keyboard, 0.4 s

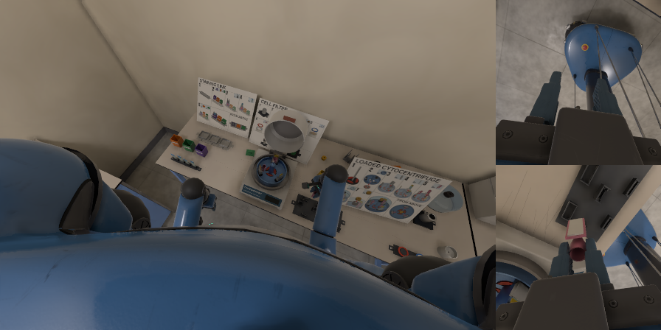R 327 776 257, 1 100 1, 28 0 -96, 20. L -177 733 182, 0 100 0, 99 0 -14, 44. Base. Camera 954, 0 88 47, 100 0 0

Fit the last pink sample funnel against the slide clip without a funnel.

R> a64 r30 w50 e26 x6
